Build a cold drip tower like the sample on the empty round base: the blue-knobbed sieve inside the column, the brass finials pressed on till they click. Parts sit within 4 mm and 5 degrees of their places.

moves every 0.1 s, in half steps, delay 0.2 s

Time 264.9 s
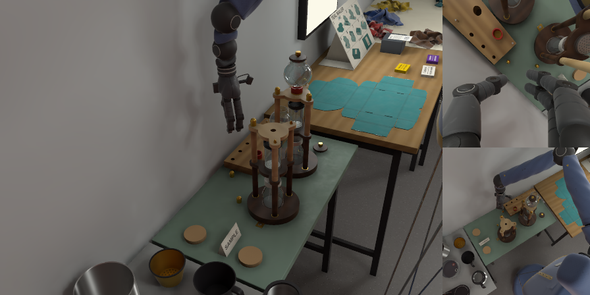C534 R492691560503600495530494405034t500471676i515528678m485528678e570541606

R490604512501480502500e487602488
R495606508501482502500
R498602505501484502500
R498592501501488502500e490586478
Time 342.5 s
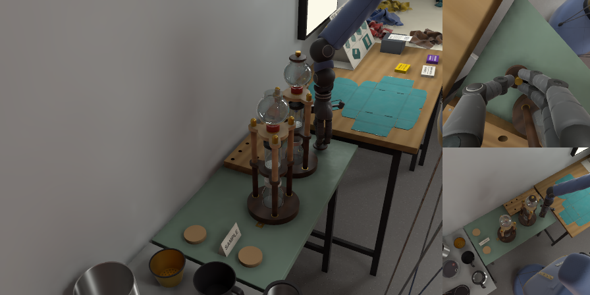C534 R579732602501600495509495401005t500486676i515513678m485514678e652574646

R501392497t500505499i500497499m500495499e531446510
R501388496499502498500t500506498m500495498e533444509
R499388498499502498500i500496499m500494498e530448506
R499386498499502498500t500507498e531454504
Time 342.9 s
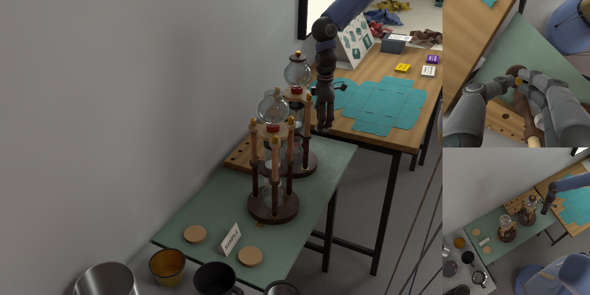C534 R579708602500600495508495400005t500486676i515513678m485514678e659562648

R501388497499504498500m500494498e533456503
R499388496
R498390494499502498500
R497388486499504498500e519454499
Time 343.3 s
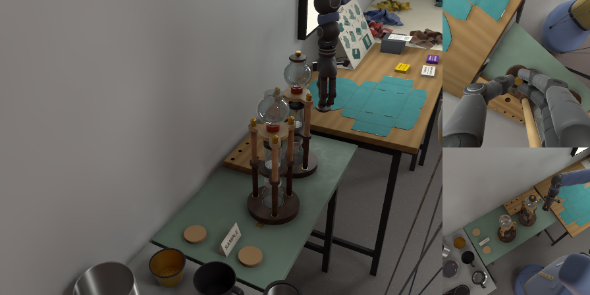C534 R579686602500600495505495400004t500487676i515513678m485514678e667552649

R498392477e508450497
R496406465501504497500e495450498
R496420455e486456497
R492426443499502498500e480464497
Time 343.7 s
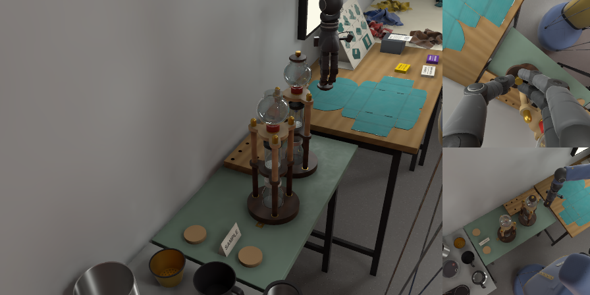C534 R579664599500600495503495400004t500487676i515513678m485514678e669541649

R490424431499502498500e468464495
R486426420499504498500e455462493
R482432411499504498500e443462491
R477436406500504500500e430446483
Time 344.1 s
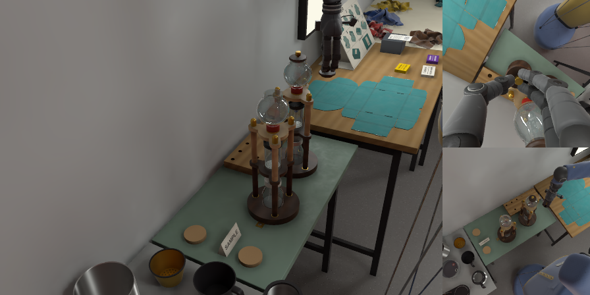C534 R577647586500600496501496400004t500487676i515513678m485514678e661532647

R472442406e422416473
R466446406497504499500e420418467
R459450406497504499500e417440466
R453454406e412458464
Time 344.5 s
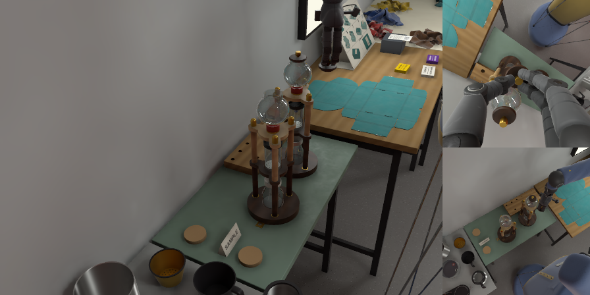C534 R571635567500600496498496400004t500487676i515513678m485514678e642516641

R444460412498502501500e411466460
R438464416498504501500e412470458
R432466418t500505498e411474454
R425472423498502501500t500504498m500495498e415482452
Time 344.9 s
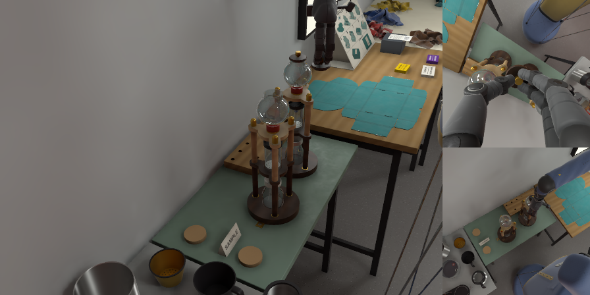C534 R560625548500600496495496400004t500487676i515513678m485514678e620506631

R419476425498504501500i500497499e415486448
R415484431e419492448
R411490437500502500500t500505498
R416504445i500496499m500494498
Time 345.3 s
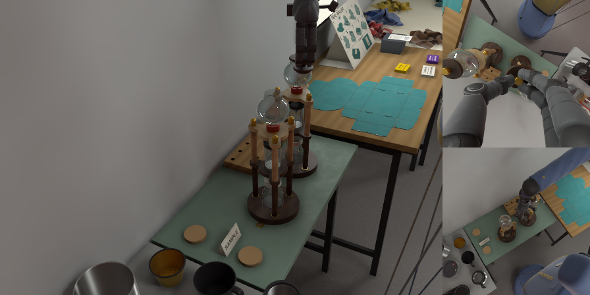C534 R543620532500600495493496400004t500486676i515513678m485514678e600501618

R433518456499502503500i500497499m500495498
R456528471m500494498
R481534488t500506497i500496498e478524493
R497528497t500507497
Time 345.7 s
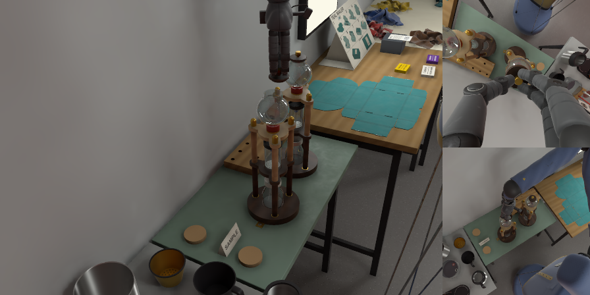C534 R526623521501600495491495400004t500486676i515512678m485514678e585504609

R504514499i500495498m500493498
hold
hold
hold
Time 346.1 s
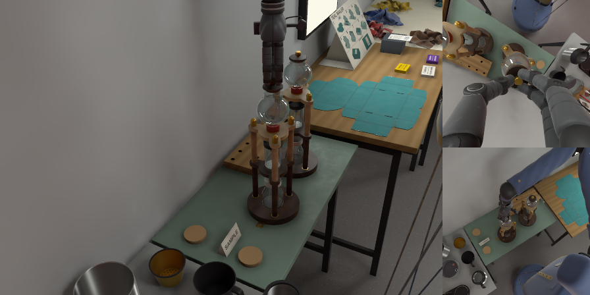C534 R525628521500600495492495400004t500486676i515512678m485513678e584506609

hold
R502508495501500502500
R502516495499500504500
R503520497
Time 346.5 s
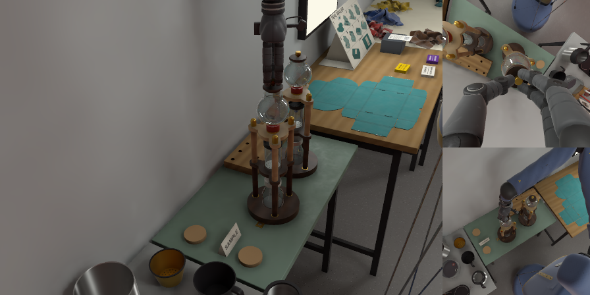C534 R525628521499600495492495400004t500486676i515512678m485513678e584506609

R501518497
R501510496
hold
R501502496
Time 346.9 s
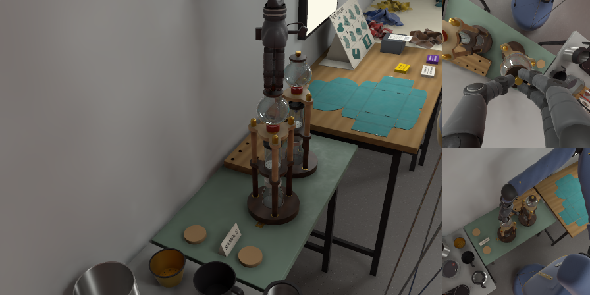C534 R525632521498600495492494401003t500487676i515512678m485513678e583509610

hold
hold
R501500497t500504499i500497499m500496498
Rt500501500i500499500m500499500
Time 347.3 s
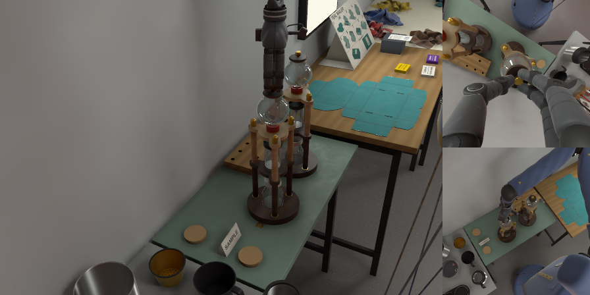C534 R525632521498600495492495400004t500487676i515512678m485513678e583509610

Rt500499500i500501500m500501500
Rt500497500i500503500m500503500
R501498497t500496500i500504500m500504500
R501494497t500493500i500507500m500507500
R501488496t500482501i500517500m500516500
R501480496t500477500i500522500m500521499
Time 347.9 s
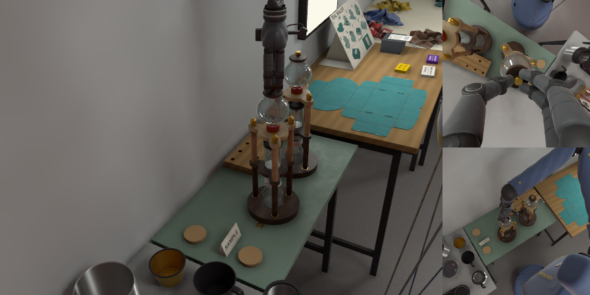C534 R525632521498600495492495400012t500482676i515516678m485518678e583509610

R502470495t500475500i500525500m500524499
R504462492m500517500
R506458481t500491500i500510500e505472492
R509458465
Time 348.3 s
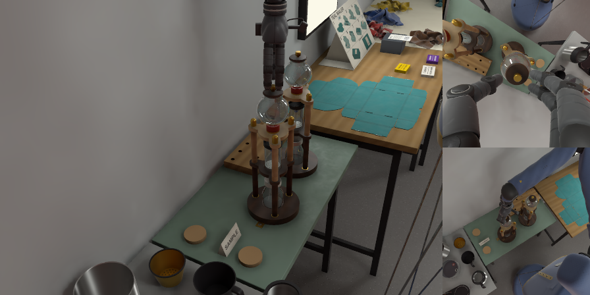C534 R525626520498600495492494401063t500456676i515541678m485542678e585506610

R513460448
R516462439
R518470434
R518476432
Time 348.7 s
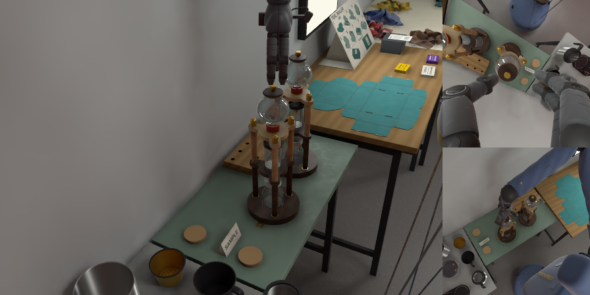C534 R528617509497600495492495400070t500453676i515545678m485545678e582500604

R520482431e474484463
R520488431
R517498441
R513508453
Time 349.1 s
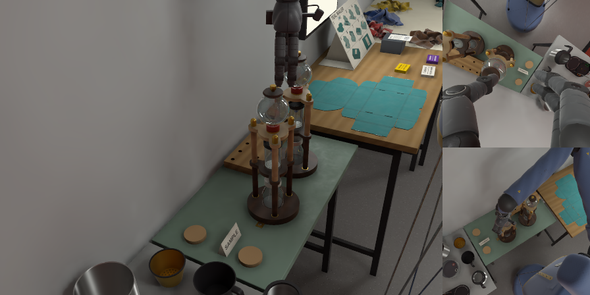C534 R531614497497600495492495400070t500453676i515545678m485545678e576496595

R508514469
R505514485
R502508495
hold
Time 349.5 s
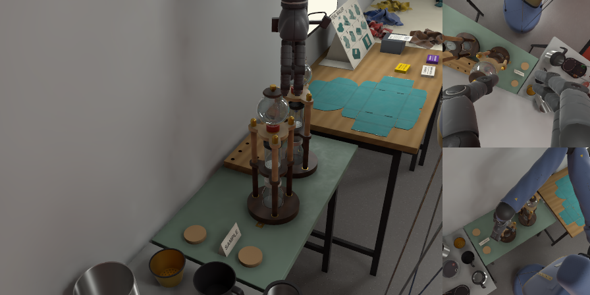C534 R533617490498600495492495400070t500453676i515545678m485545678e571497591

hold
hold
hold
hold
R501500496
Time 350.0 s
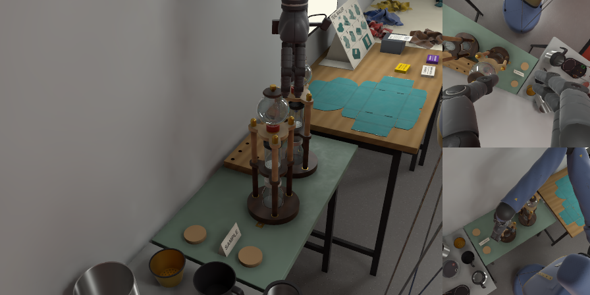C534 R533617490498600495492494401070t500453676i515545678m485545678e571498591

hold
R502500495
hold
hold
hold
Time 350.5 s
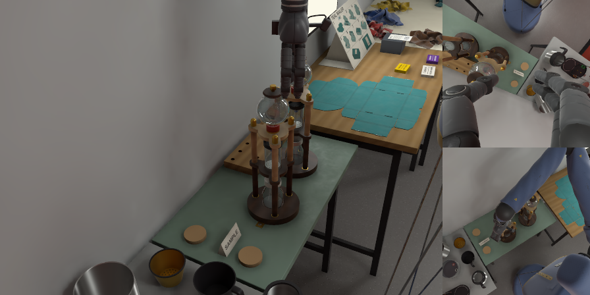C534 R533618490498600495492494401070t500453676i515545678m485545678e571498591

hold
hold
hold
hold
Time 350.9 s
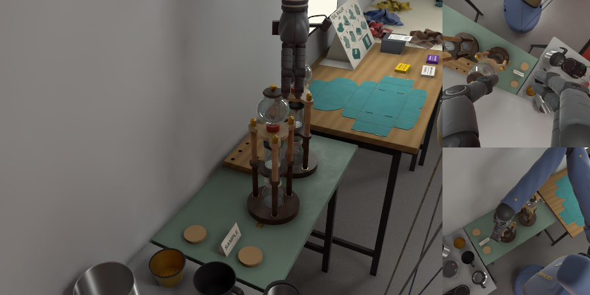C534 R533618490498600495492494401070t500453676i515545678m485545678e571498591

hold
hold
hold
hold
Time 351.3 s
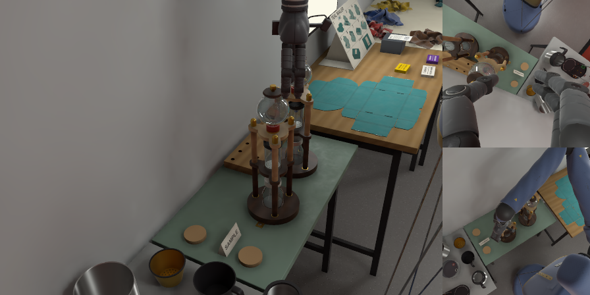C534 R533618490498600495492494401070t500453676i515545678m485545678e571498591

done
